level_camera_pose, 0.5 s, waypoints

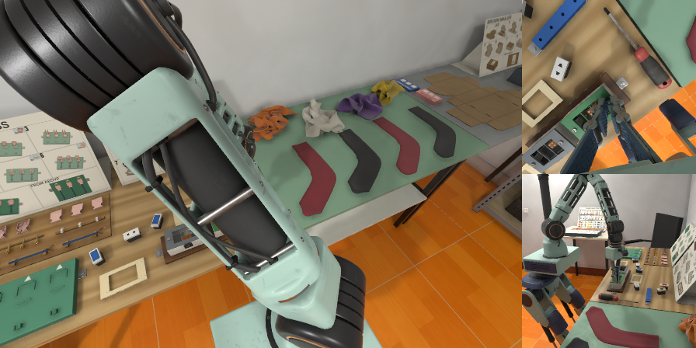R -57 616 393, 0 100 0, 100 0 -3, 7. Base. Camera 688, 0 76 65, 100 0 0
R486654348500600500600500497007 B500500500

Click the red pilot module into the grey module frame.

R486652348500600500600500497022
